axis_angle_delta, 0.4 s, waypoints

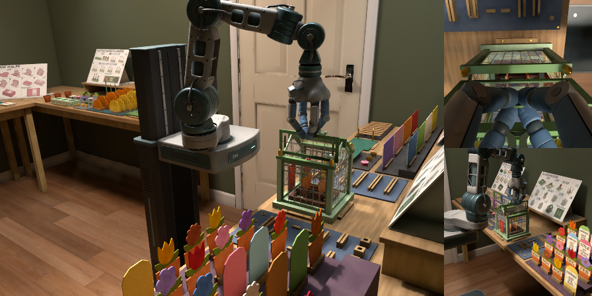R 442 -35 241, -1 0 -100, -70 71 1, 3, tips 0 -11 157, 11 0 157, 0 11 157, -12 0 156. Base. Camera 868 -980 552, -58 75 -32, 80 60 -4

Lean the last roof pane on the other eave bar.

position: 0.0 1.0 -0.6; gripper: 0.0; thumb: 0.1 1.2 -0.7; index: -2.1 0.1 -1.3; middle: 0.2 -2.2 -1.4; ring: 1.8 0.1 -1.1
base: 0.0 0.0 0.0
